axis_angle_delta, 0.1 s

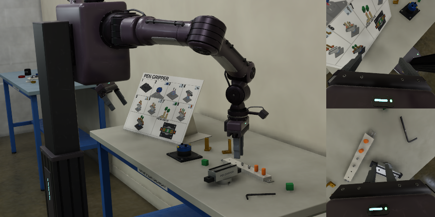R 393 -361 99, 0 1 -100, -79 -61 0, 26. L 277 392 156, 37 -45 -82, -77 -64 0, 110. Base. Camera -551 -1636 621, 45 86 -22, 88 -47 -5

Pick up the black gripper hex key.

right position: 0.2 -4.7 -0.4; rotation: 0.00 0.01 1.00 7.0
left position: 0.0 0.0 0.0
base: 0.0 0.0 0.0
